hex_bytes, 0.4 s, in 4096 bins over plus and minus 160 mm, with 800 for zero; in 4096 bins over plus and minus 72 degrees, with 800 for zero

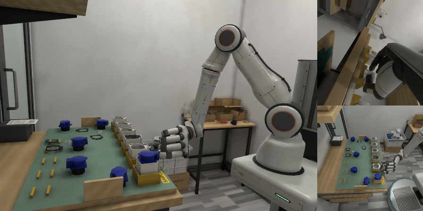R -16 321 748, -93 10 -35, 33 -13 -93, 5, tips 24 48 154, 25 86 157, 9 61 104, -14 56 92, -30 56 84. Base. Camera 380, 1 19 98, 100 -5 0

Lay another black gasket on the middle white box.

5887CD7B9740813742FE980082C7F08047D87F48017FD7E88028077EF8008007ED800800800
